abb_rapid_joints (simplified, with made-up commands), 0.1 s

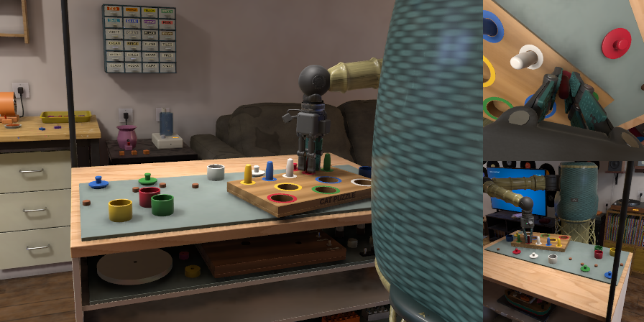R joints 92 60 80 119 86 82 -136, 633 -264 64, 1 0 -100, 27 -96 0, 16. Torso joints 611. Camera -240 675 380, 76 -61 -24, -62 -79 2
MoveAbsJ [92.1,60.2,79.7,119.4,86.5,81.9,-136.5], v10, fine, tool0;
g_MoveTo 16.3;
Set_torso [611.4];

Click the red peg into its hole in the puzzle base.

MoveAbsJ [92.3,60.3,79.5,119.6,86.5,81.9,-136.4], v10, fine, tool0;
g_MoveTo 35.5;
Set_torso [610.6];
